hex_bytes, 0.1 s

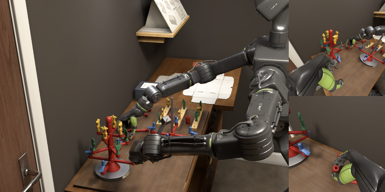R -103 877 1488, -8 90 -43, -98 1 20, 14, tips 15 32 124, 24 61 125, 6 62 125, -10 40 60, -21 40 55. L 1 762 1153, 35 79 50, 82 0 -57, 22, tips 15 -21 124, 15 -73 125, 7 -43 74, -10 -40 66, -22 -39 60. Base. Camera 926, -1 42 91, 100 3 0

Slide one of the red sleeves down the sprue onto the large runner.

85E7E37318147FE7DAFED800800800800800800800800800800800800800800800800800800800800800C2B800800800800800800800800800800800800800800800800800800
